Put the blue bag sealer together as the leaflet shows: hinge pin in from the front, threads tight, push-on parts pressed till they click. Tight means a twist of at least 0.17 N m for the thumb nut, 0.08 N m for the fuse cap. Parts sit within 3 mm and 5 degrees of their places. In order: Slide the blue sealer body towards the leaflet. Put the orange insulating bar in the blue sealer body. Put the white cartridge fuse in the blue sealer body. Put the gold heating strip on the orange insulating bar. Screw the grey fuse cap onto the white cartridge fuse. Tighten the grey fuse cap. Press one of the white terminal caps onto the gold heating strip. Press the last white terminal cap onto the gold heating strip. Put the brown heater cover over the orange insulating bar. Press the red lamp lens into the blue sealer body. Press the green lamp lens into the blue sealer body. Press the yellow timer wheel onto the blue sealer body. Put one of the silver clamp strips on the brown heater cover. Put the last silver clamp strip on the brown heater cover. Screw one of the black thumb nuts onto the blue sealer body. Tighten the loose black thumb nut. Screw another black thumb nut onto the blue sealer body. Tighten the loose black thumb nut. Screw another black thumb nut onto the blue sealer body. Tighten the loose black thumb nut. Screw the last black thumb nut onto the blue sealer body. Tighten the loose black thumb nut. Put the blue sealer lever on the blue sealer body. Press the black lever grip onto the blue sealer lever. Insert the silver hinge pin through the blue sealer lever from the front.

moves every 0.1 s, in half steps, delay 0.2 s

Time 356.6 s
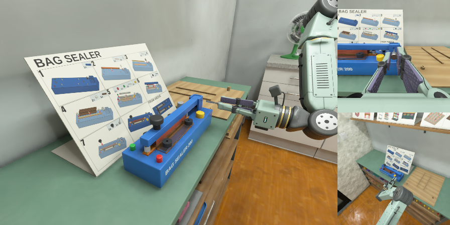C526 R544558374415500552552500585013e621492399

hold
R495502505
R487502509e497494489
R485504510e496492486
R485502508e497492489
R487502509500500500500e499496496
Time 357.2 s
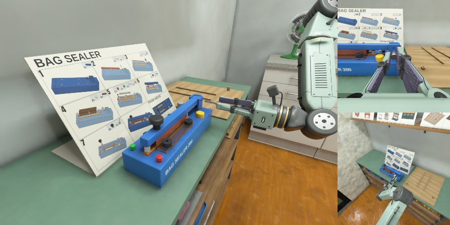C526 R543558376414500552552500586013e621491398

R488500507e499498496
R488500507e499498496
R490500506e499498496
R495500503
hold
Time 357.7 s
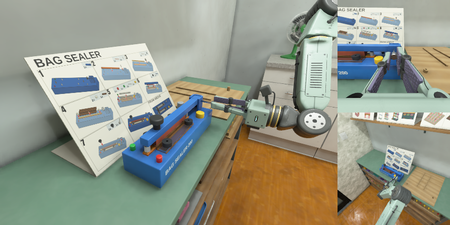C526 R539559378415500552552500585013e621490397

hold
R490500506
R482500512e499498498
R477500516e498496493
R477500514e498496493
R477500514e499498496
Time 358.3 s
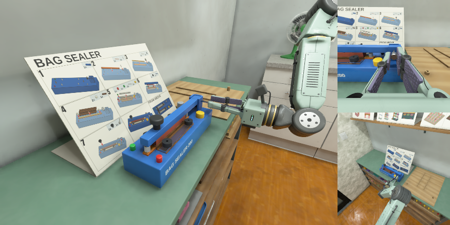C526 R536559379415500552552500585013e621490396

R480500513e499498496
R487500509e501498498
Re501500498
hold
hold
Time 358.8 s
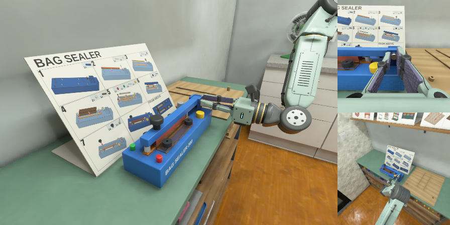C526 R532559382414500552552500586013e620489395

hold
R499500502500500500513
hold
hold
hold
hold
